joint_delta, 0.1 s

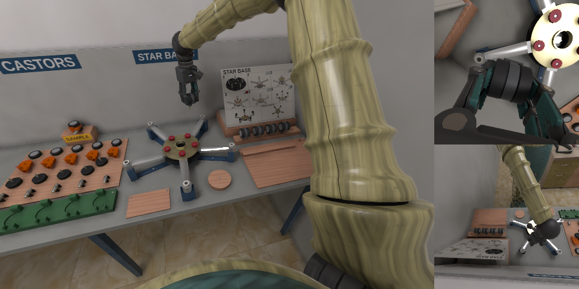R joints 135 15 20 77 -29 -63 3, 887 -229 235, 2 -1 -100, -26 97 -1, 44. Torso joints 577. Base. Head -24 42. Camera 127 -35 625, 68 -30 -66, -40 -91 0

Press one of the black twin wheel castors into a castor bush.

R475465522450516480492481 B500500500 E501500
